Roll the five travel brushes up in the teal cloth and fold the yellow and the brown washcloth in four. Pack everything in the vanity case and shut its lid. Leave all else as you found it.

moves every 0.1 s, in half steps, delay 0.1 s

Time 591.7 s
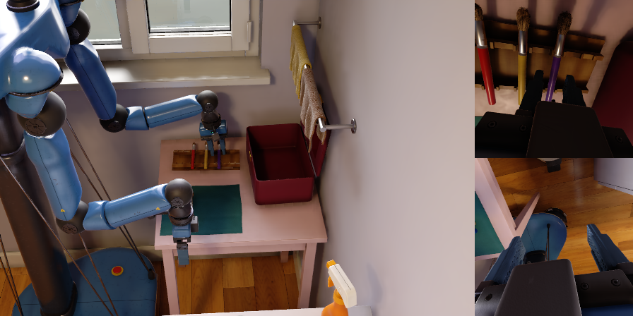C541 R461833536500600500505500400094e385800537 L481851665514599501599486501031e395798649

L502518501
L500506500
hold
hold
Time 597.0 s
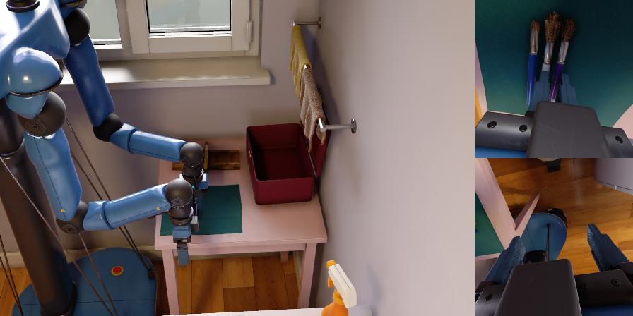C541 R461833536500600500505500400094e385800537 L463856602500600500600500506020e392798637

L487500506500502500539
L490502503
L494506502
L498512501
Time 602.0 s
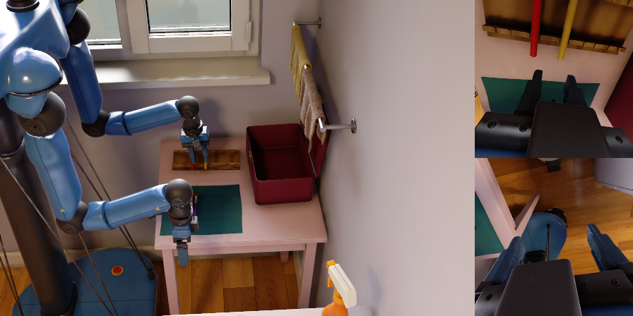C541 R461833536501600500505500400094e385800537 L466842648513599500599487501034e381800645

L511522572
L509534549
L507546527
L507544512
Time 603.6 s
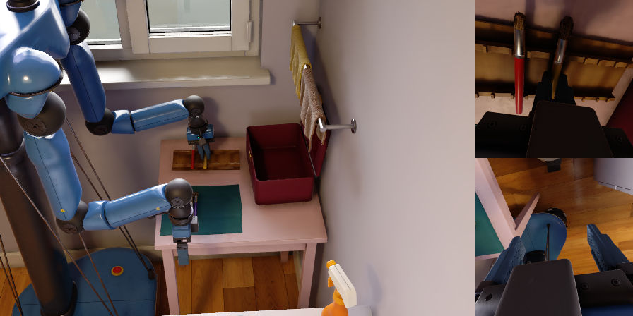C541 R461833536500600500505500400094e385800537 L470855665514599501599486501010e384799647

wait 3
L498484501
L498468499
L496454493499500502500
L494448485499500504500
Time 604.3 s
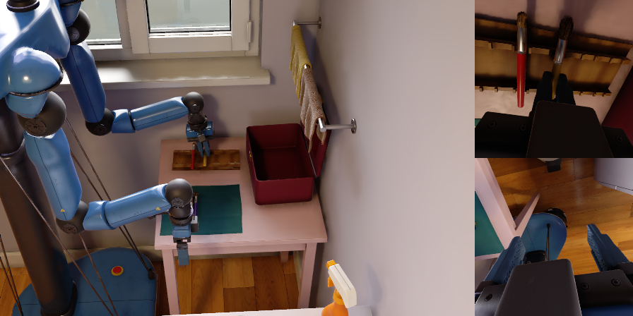C541 R461833536500600500505500400094e385800537 L469850664514599501599486501010e383799647

L493460465500498506500
L491478444500496508500
L492486423499496511500
L490490408497496513500
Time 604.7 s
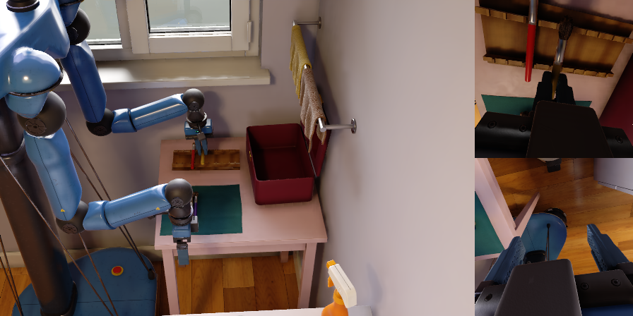C541 R461833536500600500505500400094e385800537 L467843655509600501600491503010e384799646

L490492399497496511500
L488496400499496511500
L489500404
L490504408497500505500
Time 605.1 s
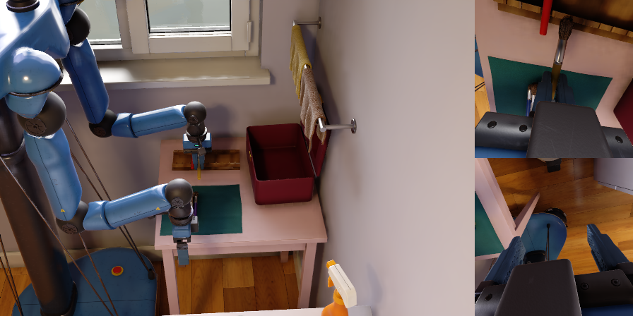C541 R461833536500600500505500400094e385800537 L465841633501600501600499506010e387799644

L488512408
L487518406498500501500
L489524412
L489528420
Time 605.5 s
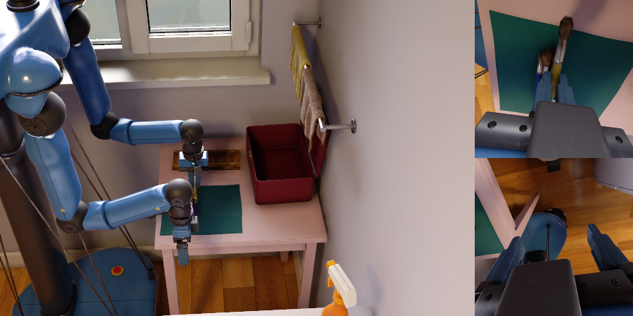C541 R461833536500600500505500400094e385800537 L463844613499600500600501506010e389799641

L494536438
L498540455
L501538473
L501530487
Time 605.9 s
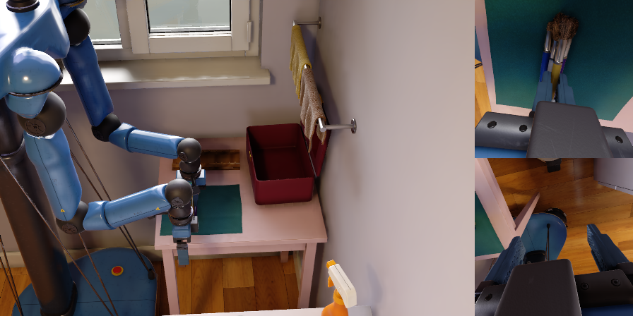C541 R461833535500600500505500400094e385800537 L461852601499600500600501506010e391798637

L499516498
hold
hold
L500500500
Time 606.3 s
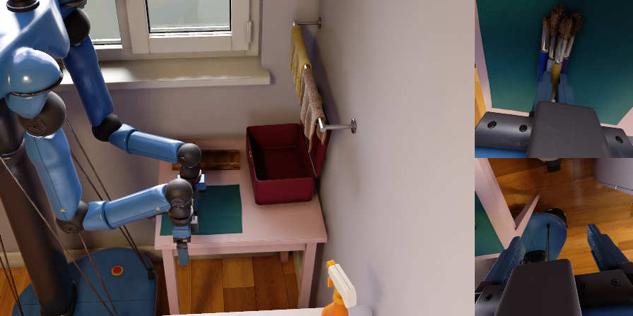C541 R461833536500600500505500400094e385800537 L461855600500600500600500506010e391798637

hold
hold
L500498500500500500510
L500498500500500500506
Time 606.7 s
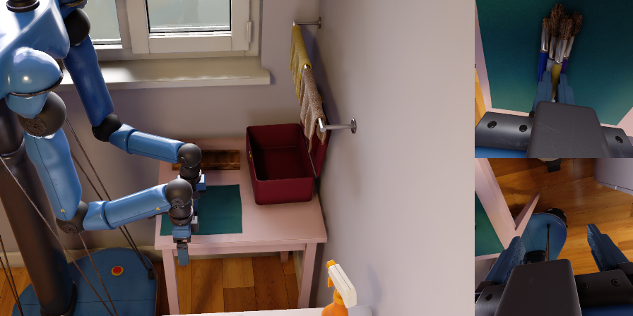C541 R461833536500600500505500400094e385800537 L462855600500600500600500506010e391798637

hold
hold
hold
hold
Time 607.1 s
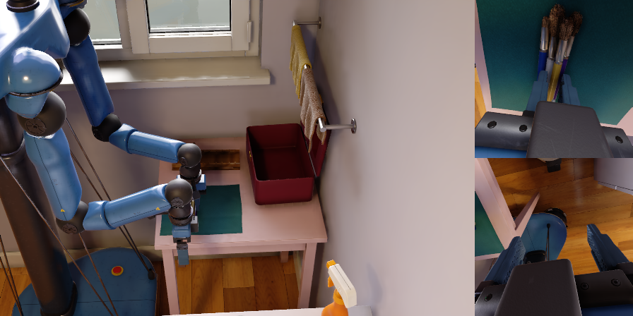C541 R461833536500600500505500400094e385800537 L462855600500600500600500506016e391798637

hold
hold
L498486501
L496472501500500500504
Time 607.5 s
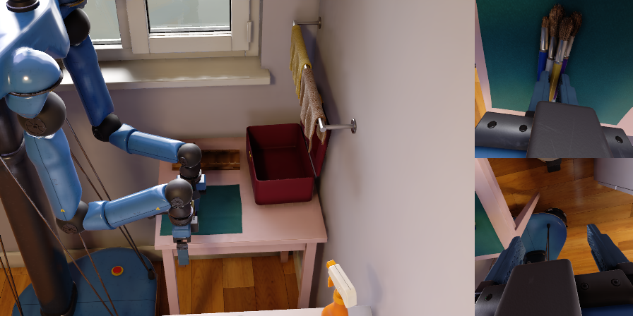C541 R461833536500600500505500400094e385800537 L461855600500600500600500506016e391798637

L497462505501500498500
L498460515502502493507
L499464542502502491500
L498470569500502492511
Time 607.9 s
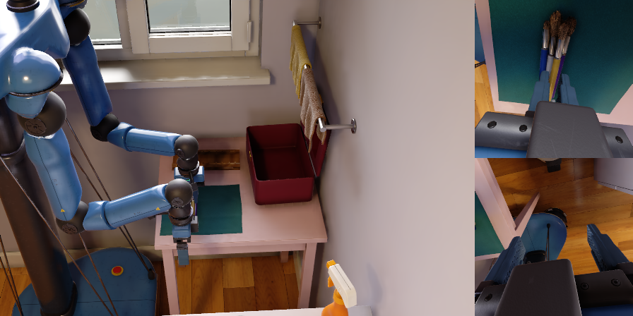C541 R461833535500600500505500400094e385800537 L461847602503600500600497505021e390798638

L497476588499504490500
L496482600501504489500
L494488603504504491500
L495494599502504491503
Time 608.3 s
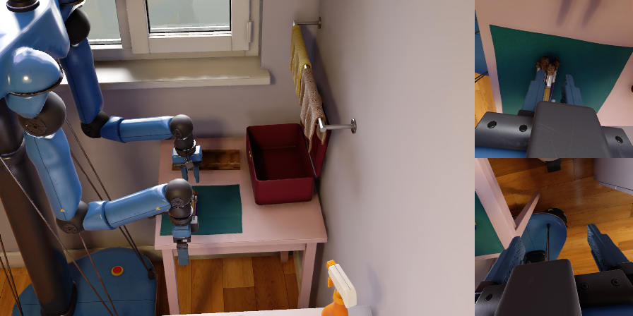C541 R461833536500600500505500400094e385800537 L460842623510599500599490503027e380800643

L495500597
L491504598501500498500
L491508600
L489510598
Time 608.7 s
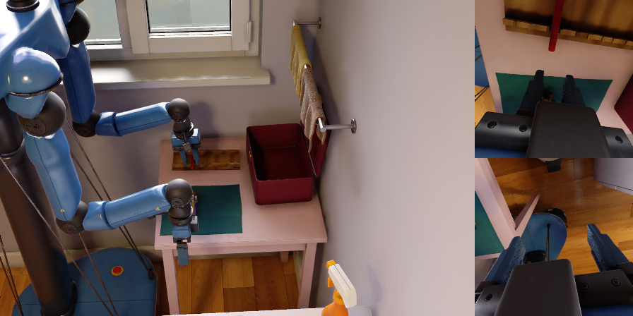C541 R461833536500600500505500400094e385800537 L459842644514599500599486501030e373800645

L490516587
L492522570
L498534546
L501546527
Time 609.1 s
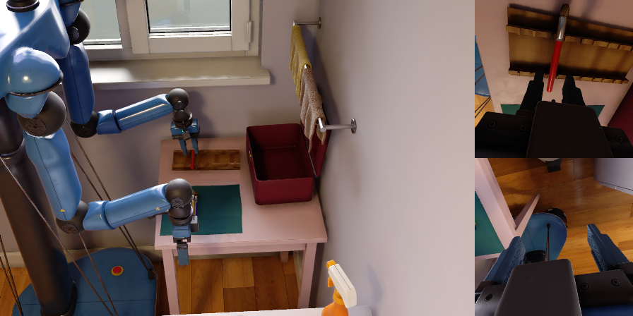C541 R461833536501600500505500400094e385800537 L457846662514599500599486501030e372800644

L504544514
L503534505
L502518501
hold
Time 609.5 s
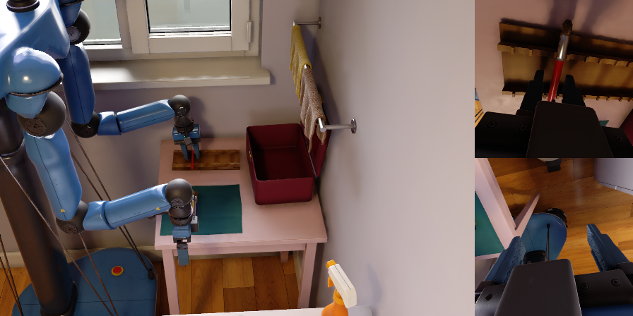C541 R461833536500600500505500400094e385800537 L457855664513599501599487501030e372800644

hold
L499500498
hold
L500500500500500500470
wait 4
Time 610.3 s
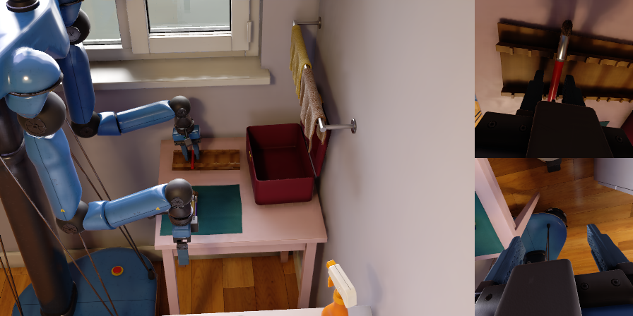C541 R461833536500600500505500400094e385800537 L457855664514599501599486501030e372800644

hold
hold
hold
hold
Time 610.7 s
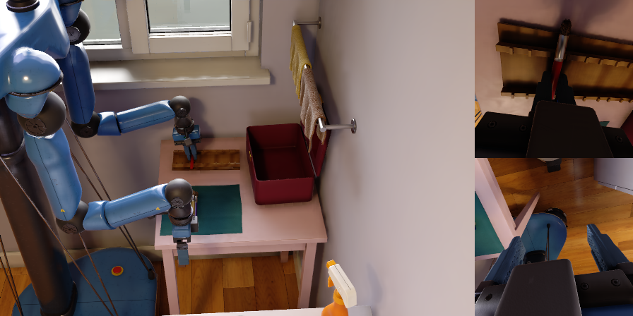C541 R461833536500600500505500400094e385800537 L457855664514599501599486501011e372800644

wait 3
L499484498
L498468499
L497454495501500498500
L496448486501498496500
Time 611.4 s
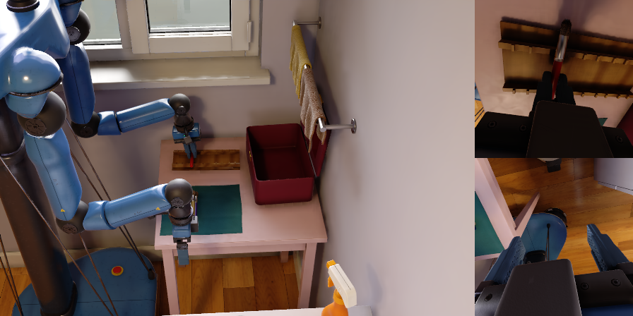C541 R461833536500600500505500400094e385800537 L457851664514599501599486501010e372800644

L499458467499496488500
L505474447499496480500
L507484426500496475500
L507488409500494475500
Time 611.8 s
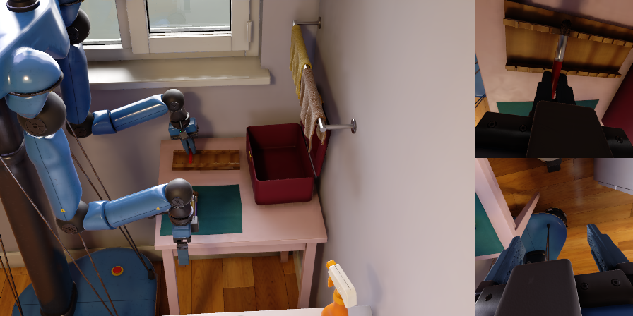C541 R461833536500600500505500400094e385800537 L457843657523597502597477503010e366799643

L507492401500494475500
L507494401498494478500
L504498406498496484500
L502504408499498490500
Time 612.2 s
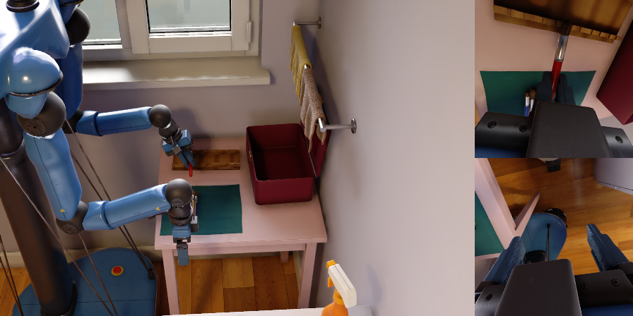C541 R461833536500600500505500400094e385800537 L459841636540592503591460508010e358798648

L500512407499500496500
L498516405
L497522412
L498528422
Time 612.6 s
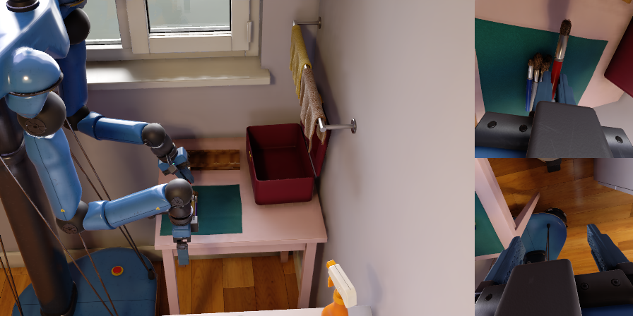C541 R461833536500600500505500400094e385800537 L459843616544590503589456509010e363799652

L498536438
L500540454
L502536475
L499530490
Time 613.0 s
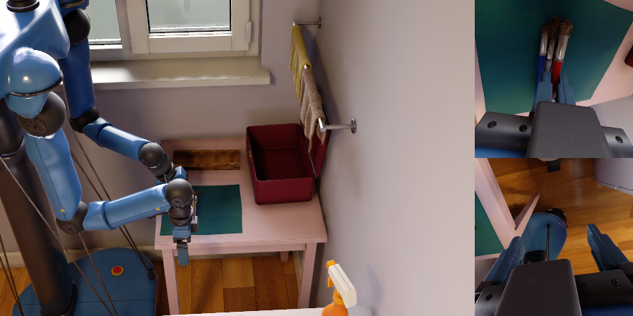C541 R461833536500600500505500400094e385800537 L458850601544590503589456508010e370799649

L499516496
hold
hold
hold
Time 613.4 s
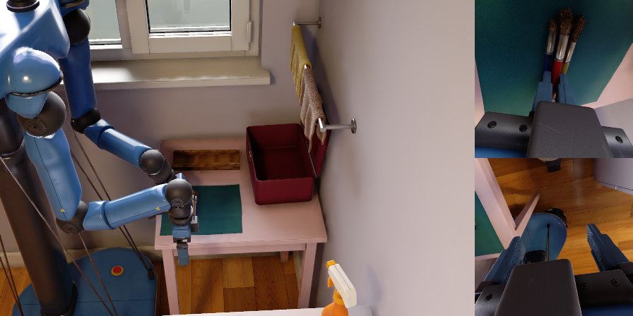C541 R461833536500600500505500400094e385800537 L458854600544590503589456508010e371799649

hold
L500500500500500500510
L500500500500500500505
hold
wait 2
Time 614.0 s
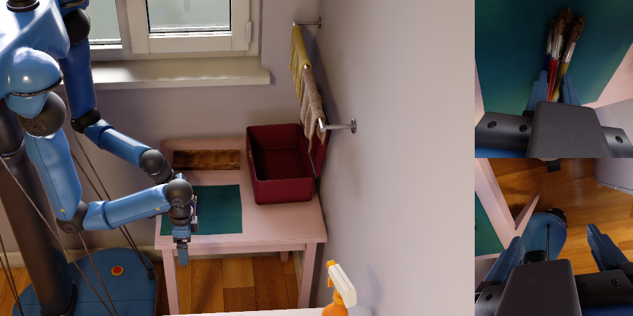C541 R461833536500600500505500400094e385800537 L458854600544590503589456508016e371799649

hold
hold
hold
hold
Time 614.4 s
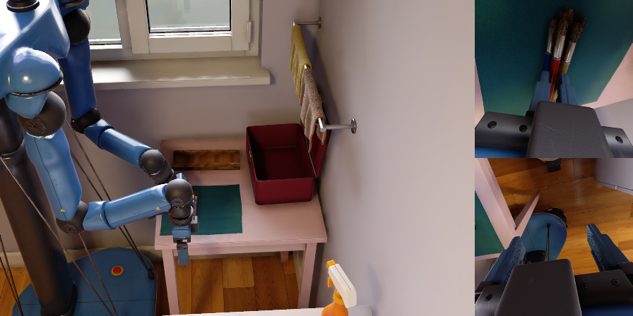C541 R461833536500600500505500400094e385800537 L458854600544590503589456508015e371800649

hold
R498500501500494500500 L498496501
R499500502500488500493 L498492501501500502500
R496500507500480500500 L494486500
R492500510500472500487 L492482500501502502503
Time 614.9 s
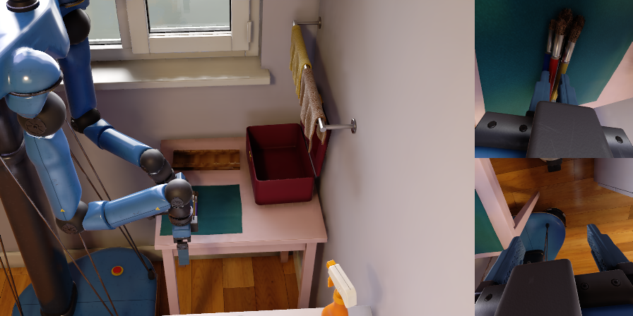C541 R460833536500600500510500400094e384800537 L458854600543590503590456508015e371800649

R491502515500466500500 L492480500501502502503
R490502517500464500481 L489482499499500504500
R488502518501464502500 L489484499
R487504520501466502495 L490488501501502504500
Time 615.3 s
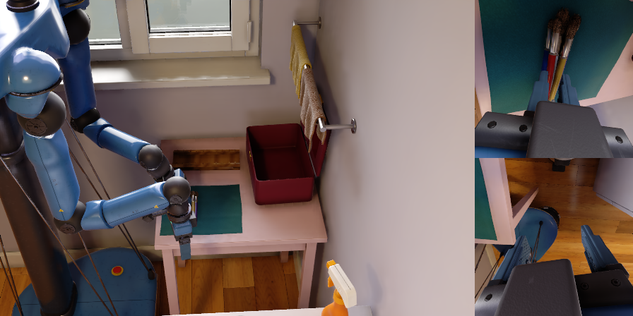C541 R459833539501600500534500406075e383800537 L456849600542591502591458508018e371799649

R486506524500466500500 L488492503500502506500
R485506529499464498495 L488494507500500508504
R484506531499464498500 L487494514500500508500
R481508536499464498494 L487494520498502509500
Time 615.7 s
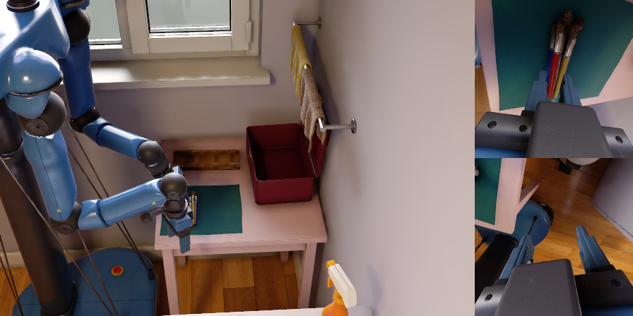C541 R456834544500600500558499418065e380800537 L454847601538593502592462507022e370799650

R480510541499464498500 L486496526499502511500
R478512543499466498495 L487496528501500510504
R477514545502466499500 L486496533501500510500
R477514547502466499495 L484498533501500510500
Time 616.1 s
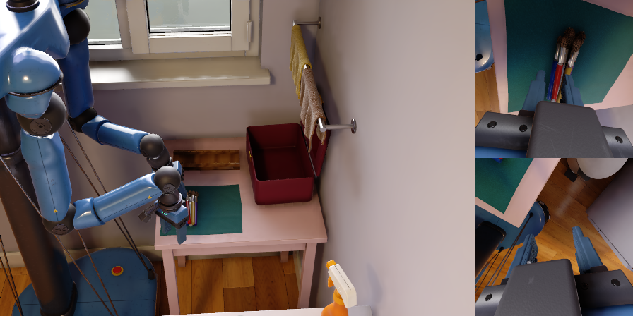C541 R451837553502600499578498437054e375799536 L451846606531595502595469507026e368799651

R477516547499464498500 L484498533500500508500
R478518549499464498494 L484498531500502508503
R479520547499466498500 L481500528501500510500
R481524546499466498494 L480504524499500513500
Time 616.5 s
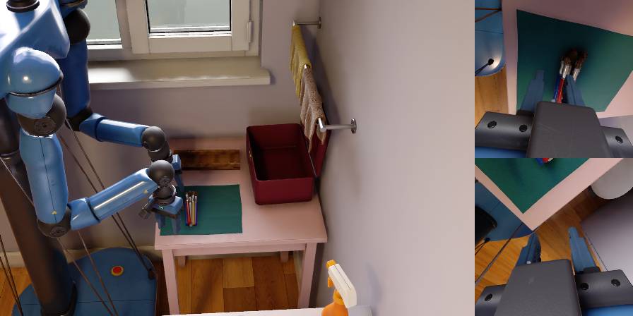C541 R446840564503600500592497461043e373799533 L447846613524597501597476506029e364799651

R481534546500464500500 L477516523500500515500
R479542547500464500495 L475526521500500515500
R481548546499466498500 L470538518500500515500
R483550544499468498500 L469542516500500515500
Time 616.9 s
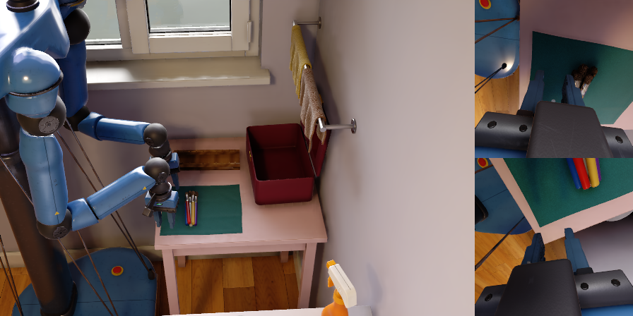C541 R442848574504600499599496487032e373799532 L442849618514599501599486506029e362798651

R488540532502476499500 L476534512499500511500
R493524520502486499500 L486520508500500506500
R496512509 L495508503
R499502502500498500497 L500502500
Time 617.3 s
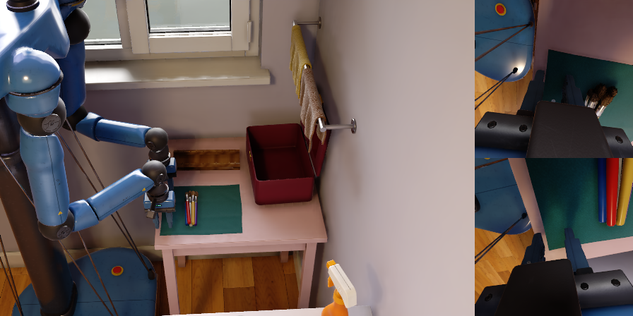C541 R439857581505600500600495505032e374799531 L437857621505600500600495506029e360798651

hold
hold
hold
R500500500
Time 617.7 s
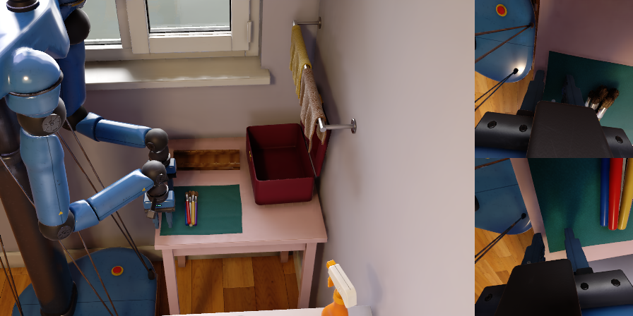C541 R439857582505600500600495506030e374799531 L437857621505600501600495506029e360798651

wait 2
R500504500 L500504500
R500508500 L500508500498500501500
R501508502 L498508501
R501508502 L498508501
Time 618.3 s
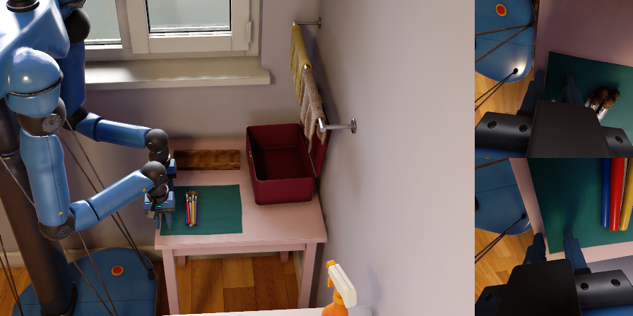C541 R439858582505600500600495506029e374799531 L437858621505600500600495506029e360798651

hold
hold
hold
R500502500 L500500500
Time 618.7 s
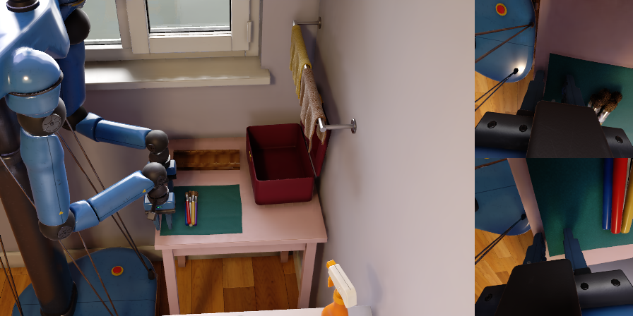C541 R439859582505600500600495506029e374799531 L437859621505600500600495506029e360798651

R500504500 L500502500
R500504500
R500504500 L500502500
R500504500
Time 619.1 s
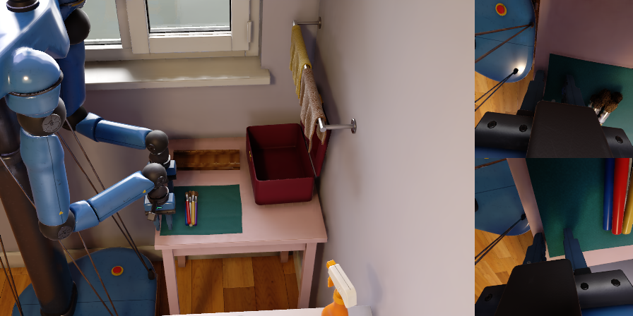C541 R439860582505600500600495506029e374799531 L437859621505600500600495506029e360798651

hold
R500504500500500500497 L502502499500500500497
hold
R500504500499500498494 L500502500
L500502500500500500495
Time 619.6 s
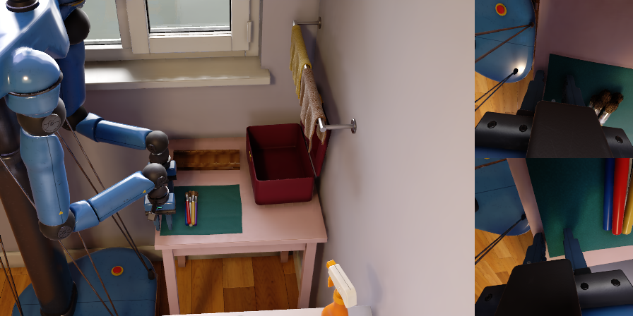C541 R439860582505600500600495506029e375799531 L437860621505600500600495506028e360798651

R502504499
hold
R504504499500502500496 L502502501500500500497
L502504501
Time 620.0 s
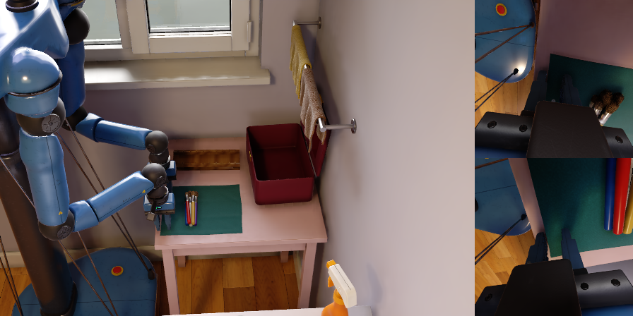C541 R439860582505600500600495506024e374799531 L437860621505600500600495506023e360798651

L502504501500500500497
R502504499
R502506499 L500502500
hold
